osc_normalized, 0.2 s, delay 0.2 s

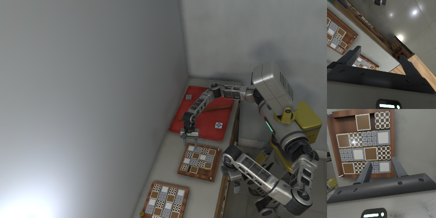R 513 -179 78, 13 30 -95, 93 -38 0, 55. L 401 221 298, 0 0 -100, 0 100 0, 110. Base. Camera 649 830 1466, -2 -71 -71, -97 19 -16

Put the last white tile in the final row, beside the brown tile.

[-0.039, -0.303, -0.025, -0.110, 0.025, 0.103, -0.05, 0.000, 0.000, 0.000, 0.000, 0.000, 0.000, -1.00, 0.000, 0.000, 0.000]
